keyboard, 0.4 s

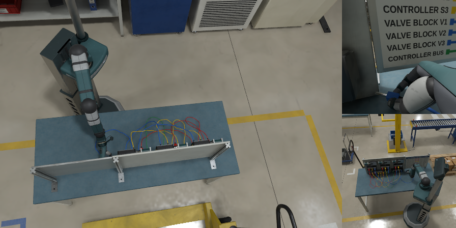R -223 1896 367, 62 68 -40, -41 -15 -90, 2, tips 17 34 124, 16 58 125, 7 44 65. Base. Camera 2802, 10 92 37, 99 -11 0

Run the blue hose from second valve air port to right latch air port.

> a15 r41 w49 i8 e9 l13 x2 thumb 1 12 -5 index 2 -11 -6 middle 0 1 -1
